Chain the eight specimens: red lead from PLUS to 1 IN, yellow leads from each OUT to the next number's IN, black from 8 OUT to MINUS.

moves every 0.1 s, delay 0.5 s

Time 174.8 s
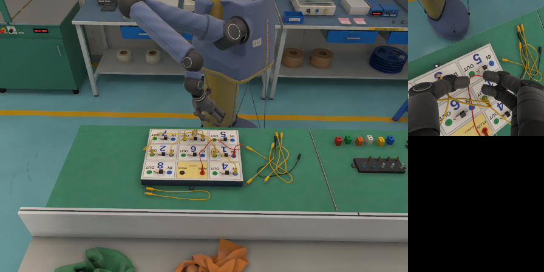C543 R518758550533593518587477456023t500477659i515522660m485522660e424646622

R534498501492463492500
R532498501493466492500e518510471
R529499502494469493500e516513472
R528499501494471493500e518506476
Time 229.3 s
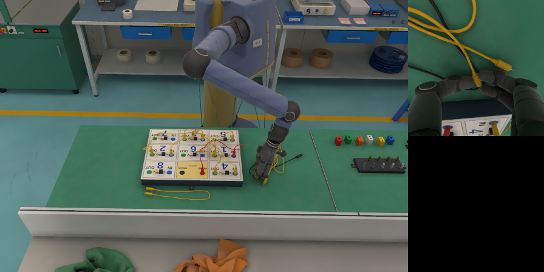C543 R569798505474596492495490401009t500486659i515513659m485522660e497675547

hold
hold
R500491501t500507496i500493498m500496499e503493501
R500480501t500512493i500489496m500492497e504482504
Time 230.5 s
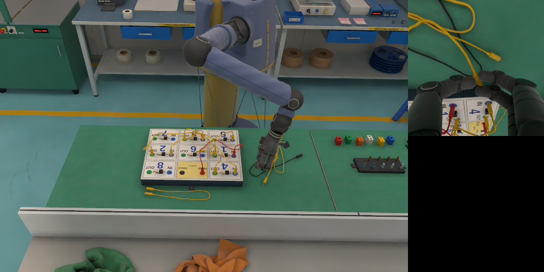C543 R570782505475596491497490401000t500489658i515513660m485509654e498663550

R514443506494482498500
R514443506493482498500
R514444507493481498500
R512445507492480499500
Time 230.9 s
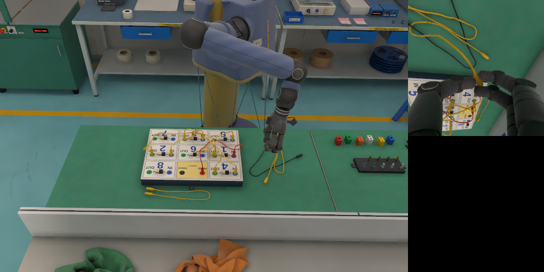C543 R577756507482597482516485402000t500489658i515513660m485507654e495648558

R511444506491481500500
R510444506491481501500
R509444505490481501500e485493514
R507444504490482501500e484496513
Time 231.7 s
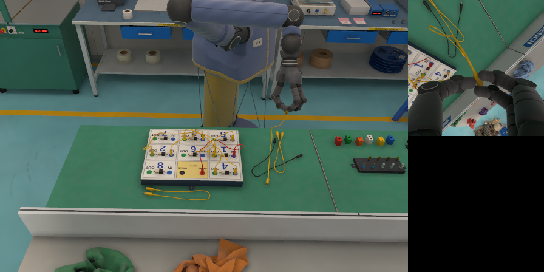C543 R589706511504590456565464433000t500489658i515513660m485507654e482630574

R504442504489487503500e491479527
R504443503490489503500e494464543
R504441505491490503500t500513490m500502502e497460549
R504439505491491503500e499471537
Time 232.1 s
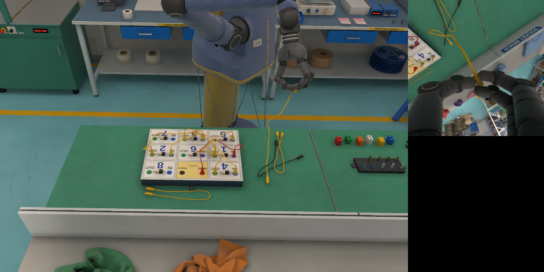C543 R592681511515582445581458460000t500489658i515513660m485507654e476626581

R504443503494494502500
R503453501
R503464501499499499500
R502477503
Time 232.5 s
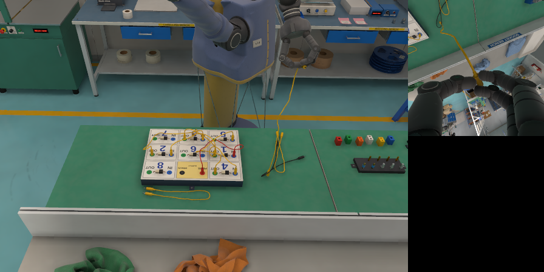C543 R594656512522574436589458483000t500489658i515513660m485507654e473615595

R503488500
R507496493
R514504482
R520510472
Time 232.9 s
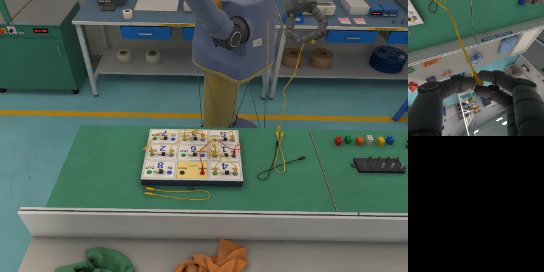C543 R596633512526570433591459492000t500490658i515513660m485507655e476603608

R524520467e521510470
R523530468499500500500e518516466
R518539473e511517470
R514545481e505518474
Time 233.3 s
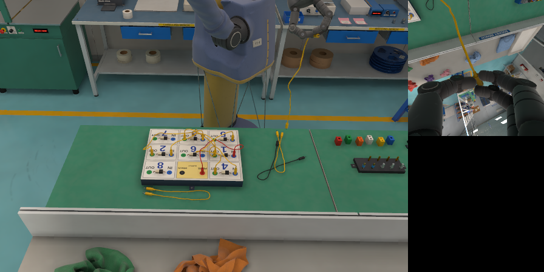C543 R598629510526570433591459493000t500490658i515513660m485507655e479600609

R511548487e501520475
R509549490e499521476
R507544492e499519479
R506537494500500500500e500516482
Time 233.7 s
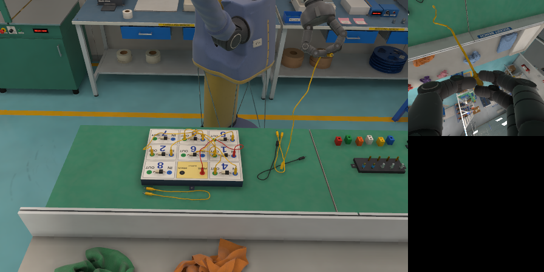C543 R608641495525570433591460492000t500490658i515513660m485507655e489603599

R504526497
R502515500
R501506501
R500501502
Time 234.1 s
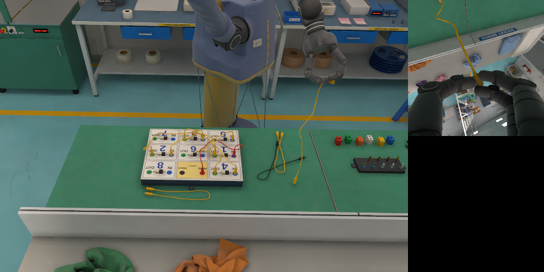C543 R613663488526570433591459493000t500490658i515513660m485507655e491610589

R500499502
hold
hold
hold
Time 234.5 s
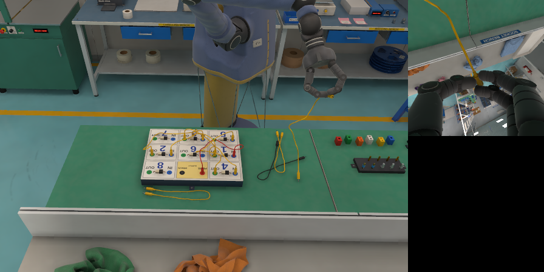C543 R615674486526570433591459492000t500490658i515513660m485507655e492614584

hold
hold
hold
hold
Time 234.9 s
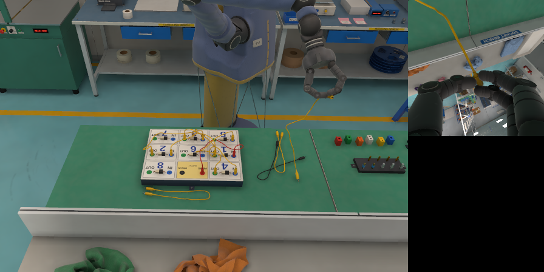C543 R615674486526570433591459492000t500490658i515513660m485507655e492614584

hold
hold
Ri500483490m500502503
hold
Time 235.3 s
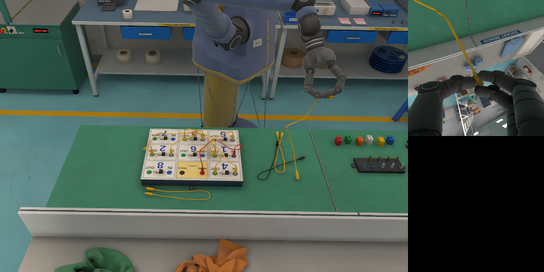C543 R615674486526570433591459492000t500490658i515513660m485507655e492614584

hold
hold
hold
hold
R497499499
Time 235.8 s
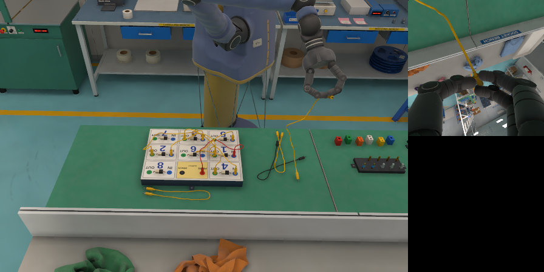C543 R615674486526570433591459492000t500490658i515513660m485508655e492614584

R492501495500499502500
R485505488499498504500
R479508482499497505500
R472511475499495508500
R465514470499494511500
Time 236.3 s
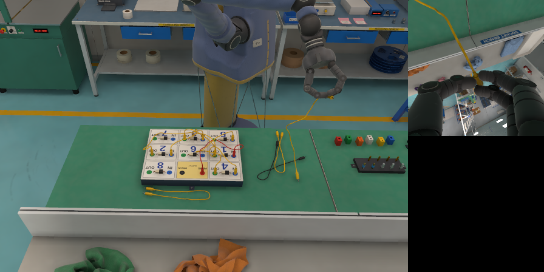C543 R615674486526570433591459492000t500490658i515513660m485507656e492614584

R459517464499492513500
R455518461499491516500
R452517461499490518500
R451515465499489519500
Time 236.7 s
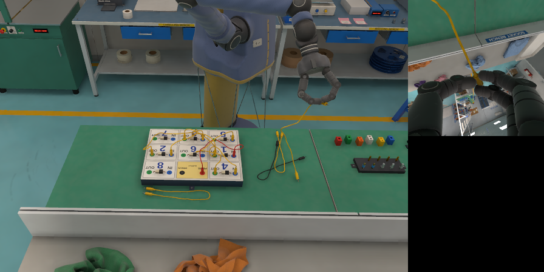C543 R607677479524571433594465496000t500490658i515513660m485507656e489617583

R447512471500488520500
R443509477501487521500
R441505483501486522500
R440503488501486522500
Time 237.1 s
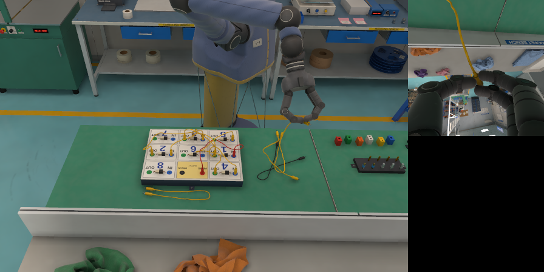C543 R588686462517575436599487510000t500490658i515513660m485507656e485621581

R440502493502486522500
R441505499503486522500
R444512511504485522500
R450519524505485522500
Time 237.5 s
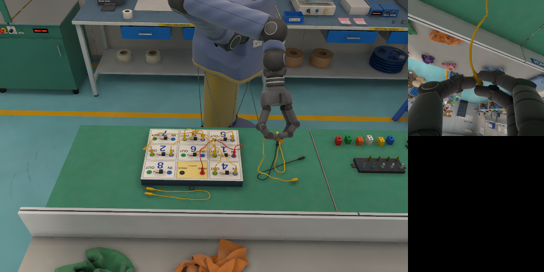C543 R563692448506579439594516530000t500490658i515513660m485507656e483622581

R458525536506485522500
R467529543507485522500
R474532548507485522500
R479532549508485521500
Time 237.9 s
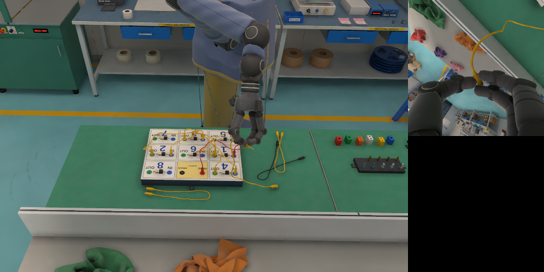C543 R537696446493581442575542551000t500490658i515513660m485507656e480620585

R479533550509486520500
R478534550510486520500
R478534551510486519500e489506503
R479534551510487517500e483513500
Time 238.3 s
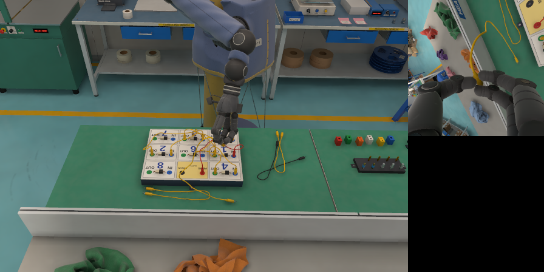C543 R519708461480582446543557570000t500490658i515513660m485507656e472616594

R478538550511488516500e491509498
R480540547511489516500
R483547543510490515500
R485552536509490513500
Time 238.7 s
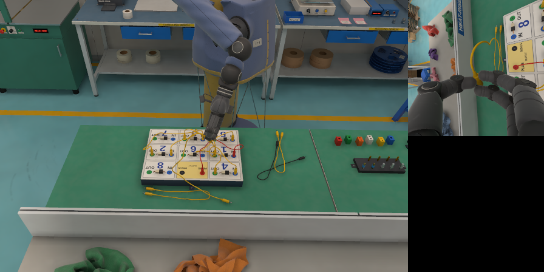C543 R508723483467580450508555583000t500490658i515513660m485507656e470612601

R490557524509491511500
R495557513507494509500e519525458
R499550506504497506500e525520461
R501538503e516519471
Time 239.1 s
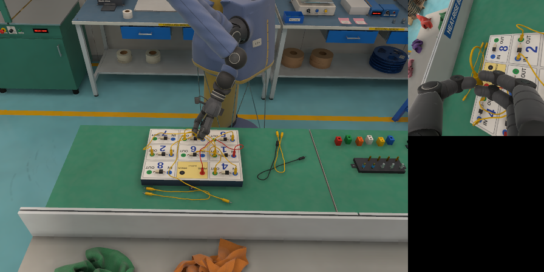C543 R498741504457578455479541589000t500490658i515513660m485507656e466614602

R501523502501499500500e503517483
R500513502
R499505502t500515490i500483492m500497498
hold
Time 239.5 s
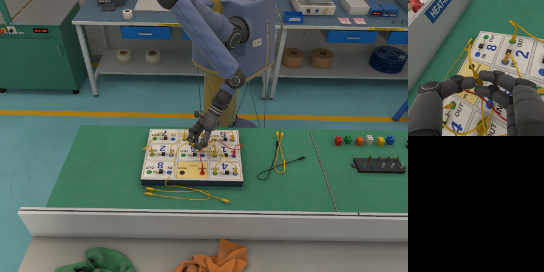C543 R494767513450576458463526589000t500490658i515513660m485508656e471621589

hold
R501498501
hold
hold
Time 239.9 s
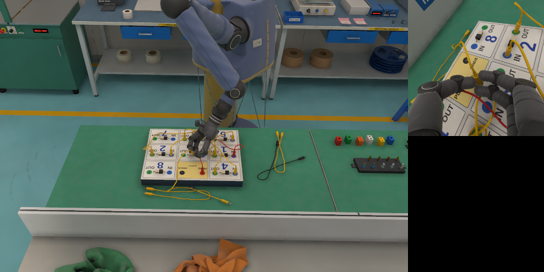C543 R494777513450576458462524589000t500490658i515513660m485507656e476627581

hold
hold
R504499505
R508499509
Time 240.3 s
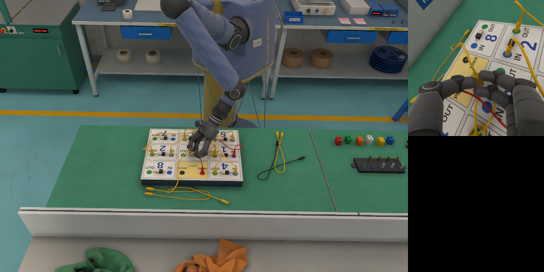C543 R494777513450576458462524589000t500490659i515514661m485506654e476628580

R511499512
R513500514
R512503513
R510506511
R506507507t500515490i500481492m500498500
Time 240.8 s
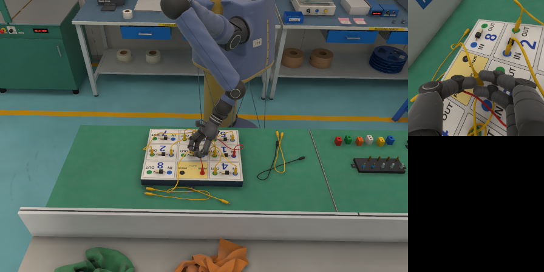C543 R495777514450576458462524589000t500490659i515514661m485505654e476628580

R502506502
R503502496
R506499492
R509498488t500516488i500480490m500497499
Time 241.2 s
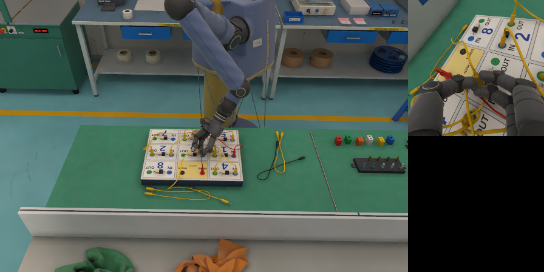C543 R500779519450576458462524589000t500490659i515514661m485505654e480628578

R511498485
R512498483
R511498484
R509498486499500500500
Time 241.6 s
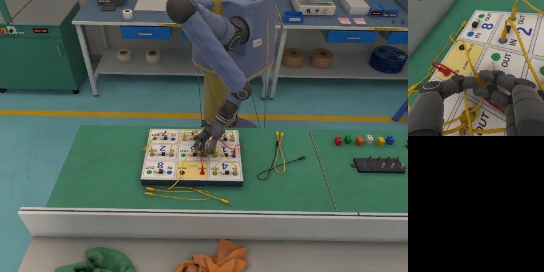C543 R502781518450576458462524589000t500491660i515514662m485505655e482630575

R506497490
R501492498e500498501
R494487506
R484488510
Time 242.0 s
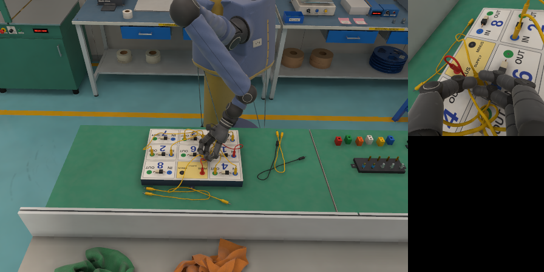C543 R507781511450576459462524589000t500491660i515514662m485504655e486631572

R477493510
R474497509
R475498509
R482498507
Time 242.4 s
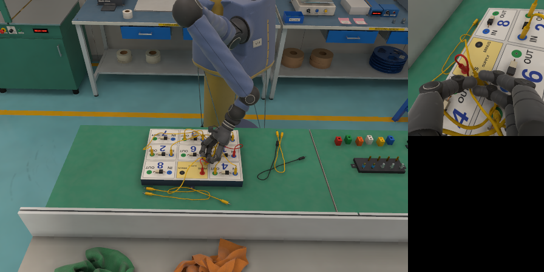C543 R508780508450576458462524589000t500491660i515514662m485504655e488631571

R490498505
R496498503
hold
hold
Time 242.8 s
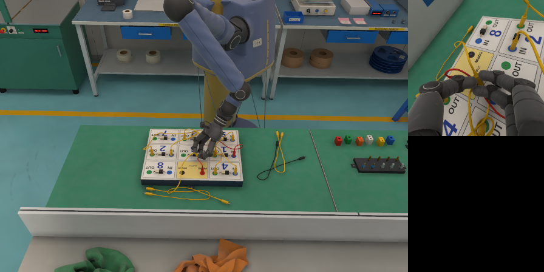C543 R498777511450576458462525589000t500491660i515514662m485504655e479629577

hold
hold
hold
R505498503
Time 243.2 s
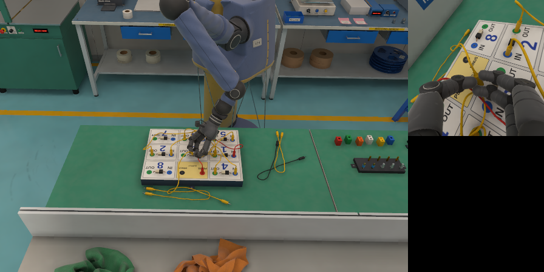C543 R494777513450576458462525589000t500491660i515514662m485504655e475628580

R510499505
R514499507
R517500508
R516503508
R513506506
R508506504
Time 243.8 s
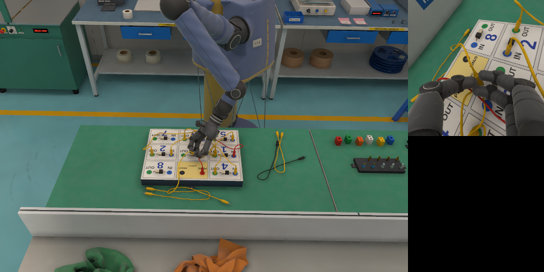C543 R496777513450575458462525589000t500491660i515514662m485504655e476628580

R502505503
R498502505
R494500509
R492498512e493500504
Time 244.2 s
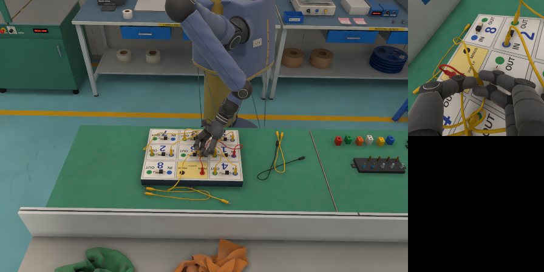C543 R503779516449575458462525589000t500491660i515514662m485504655e482630575

R491498514e493499505
R490499515
R490499515
R491498513
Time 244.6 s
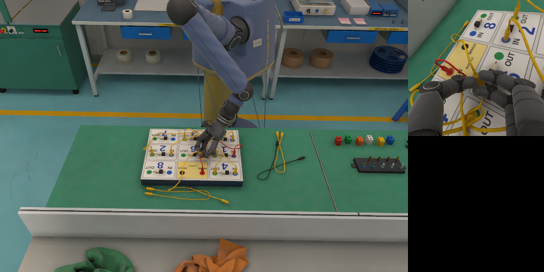C543 R503781518450575458462524589000t500491660i515514662m485504655e482631574

R494497510
R498493503
R501488496
R500488487
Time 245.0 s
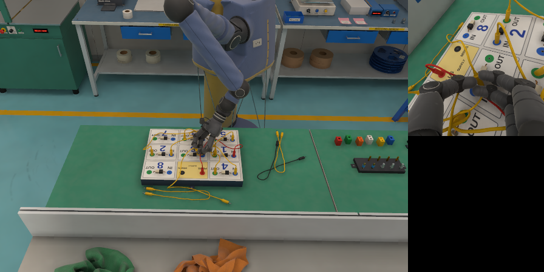C543 R499781523450576458462525589000t500491660i515514662m485504655e480629577

R497492480
R495496478
R494498480
R495498486
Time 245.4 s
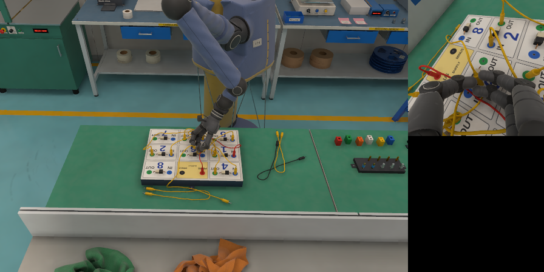C543 R497780525450576458462525589000t500491660i515514662m485504655e477628579

R497498491
hold
hold
hold
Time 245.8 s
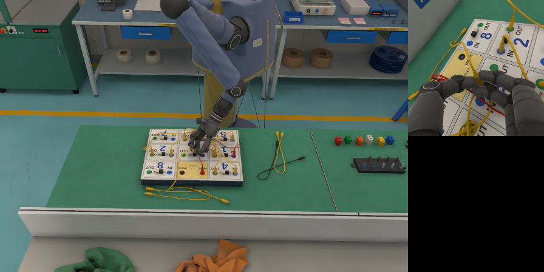C543 R495777516450576458462524589000t500491660i515514662m485504655e476628580

R500498501
hold
hold
hold
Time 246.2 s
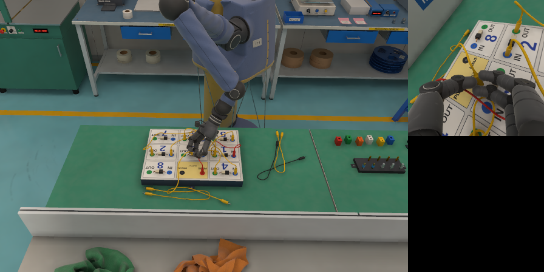C543 R494777513450576458462524589000t500491660i515514662m485504655e475629580

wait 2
R504493503t500515489i500481491m500499499
R508487505t500513491i500482492m500501500
R514488508t500512492i500483493m500501501e510494499
R520493510t500511492i500484493m500502501
R522497510t500511492i500485493
R521501510t500510493m500502501
R515510508i500486494
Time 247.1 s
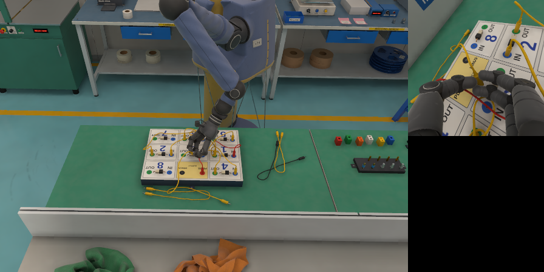C543 R495776513450576458462525589000t500491660i515514662m485504655e475628581

R508516505
R503515502m500501501
R501510501
R498504502t500510493
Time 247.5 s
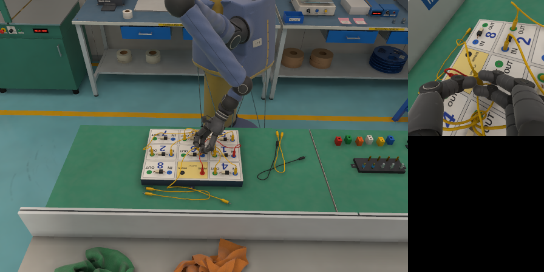C543 R502773516450575458462525589000t500490660i515513662m485506656e481625579

R495500502
R493498501
R492498501
R493498501
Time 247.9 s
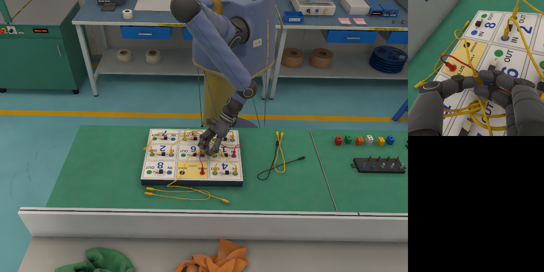C543 R507780518449575458462524589000t500490660i515513663m485506657e486629573

R495498501
R498498501
hold
hold
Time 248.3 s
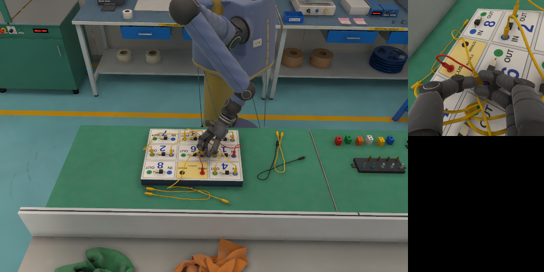C543 R505781518450576458462525589000t500490661i515513663m485507657e484630574

hold
hold
R500500502
R500503503
